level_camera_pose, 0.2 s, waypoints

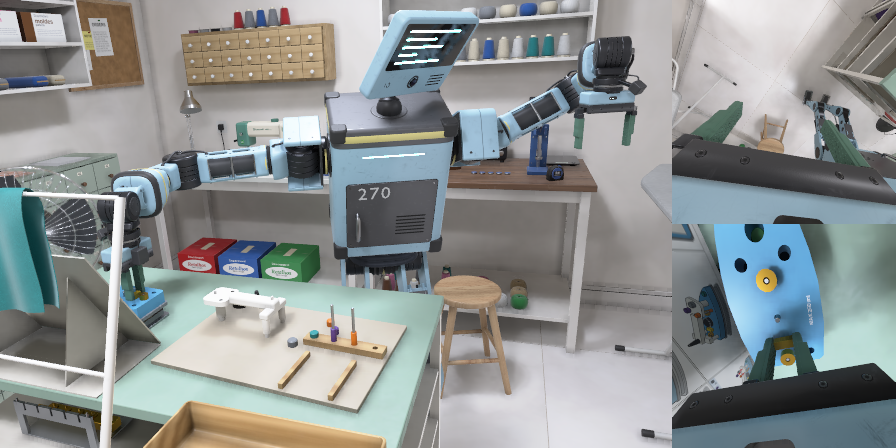R -499 501 1096, 0 100 -1, 35 1 94, 25. L 639 234 1254, 0 100 0, -100 0 -7, 110. Base. Camera 1460, -2 31 95, 100 5 0
R375625524500600499535501594025 L660559564500600500400500493110 B500500500

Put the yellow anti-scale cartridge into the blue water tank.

R375625524500600499535501594040
